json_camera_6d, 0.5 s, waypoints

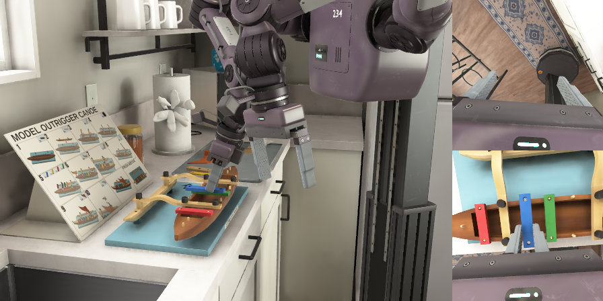R -34 83 1220, -31 90 31, 24 -24 94, 18. L 100 43 858, 22 96 19, -52 -6 86, 110. Base. Camera 487, 0 -97 -25
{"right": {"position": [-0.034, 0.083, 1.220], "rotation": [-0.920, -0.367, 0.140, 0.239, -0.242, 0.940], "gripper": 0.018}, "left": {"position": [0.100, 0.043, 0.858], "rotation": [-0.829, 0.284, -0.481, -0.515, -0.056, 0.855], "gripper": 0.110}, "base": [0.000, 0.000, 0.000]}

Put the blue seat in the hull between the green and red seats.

{"right": {"position": [-0.035, 0.103, 1.224], "rotation": [-0.929, -0.338, 0.152, 0.239, -0.235, 0.942], "gripper": 0.000}, "left": {"position": [0.101, 0.043, 0.858], "rotation": [-0.830, 0.283, -0.481, -0.515, -0.056, 0.855], "gripper": 0.110}, "base": [0.000, 0.000, 0.000]}
